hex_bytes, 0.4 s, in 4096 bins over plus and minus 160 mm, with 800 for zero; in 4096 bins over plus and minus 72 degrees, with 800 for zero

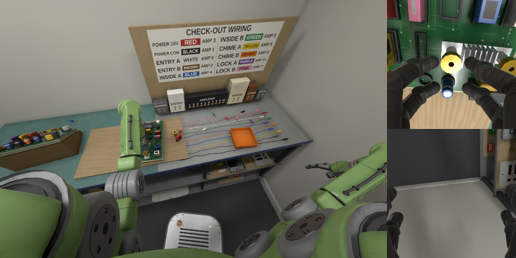R 565 585 162, 0 100 0, -12 0 99, 126, tips 18 -74 147, 18 74 147, -18 74 147, -18 -74 147. L -294 632 402, -8 100 -2, 22 0 -97, 30, tips 19 23 146, 18 -23 147, -18 -22 146, -18 22 146. Base. Camera 711, 0 79 62, 100 0 0

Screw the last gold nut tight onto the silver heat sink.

80080080080080080000080080080080080080080080080080080080084D8A17FA78380227EC31800800800800800800800800800800800800800800800
